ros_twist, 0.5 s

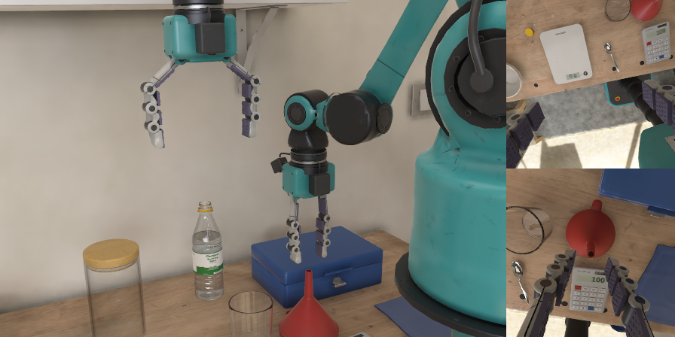R 550 51 170, 0 -1 -100, 0 -100 1, 40. L 425 285 421, 0 0 -100, 0 -100 0, 116. Camera -231 518 570, 88 -40 -26, -42 -91 -2

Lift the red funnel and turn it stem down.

right_twist: {linear: {x: 0.000, y: -0.001, z: -0.006}, angular: {x: 0.00, y: 0.00, z: 0.00}}
right_gripper: {position: 0.040}
left_twist: {linear: {x: 0.000, y: 0.000, z: 0.000}, angular: {x: 0.00, y: 0.00, z: 0.00}}
left_gripper: {position: 0.116}
